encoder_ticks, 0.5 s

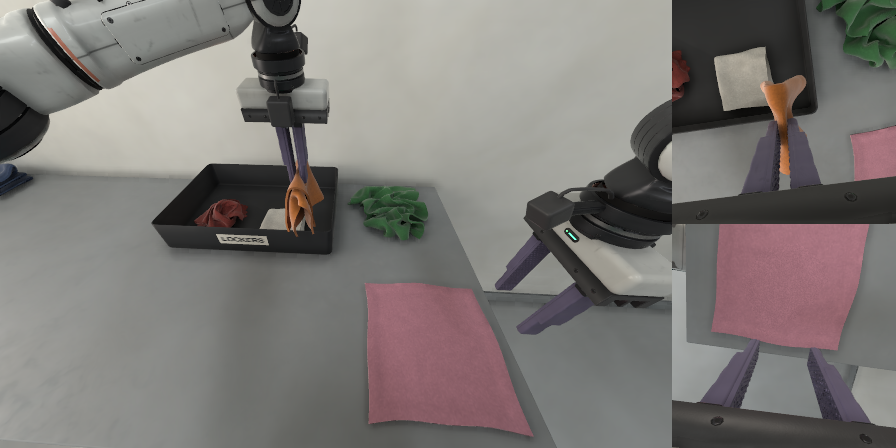R joints 100 64 -83 127 103 -100 -28, 348 -254 148, 0 0 -100, 100 4 0, 59. L joints 109 24 -88 78 99 -99 56, 539 122 238, 13 1 -99, 4 -100 0, 10. Torso joints 299. Base. Head 6 43. Camera 152 8 473, 73 7 -68, 10 -100 0
3183,2775,1099,3492,3215,915,1729,59,3293,2322,1045,2931,3173,921,2688,10,299,0,0,2048,2112,2537

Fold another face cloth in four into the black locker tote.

3182,2776,1099,3492,3214,916,1728,59,3280,2244,1024,2741,3132,956,2570,6,300,0,0,2048,2114,2536
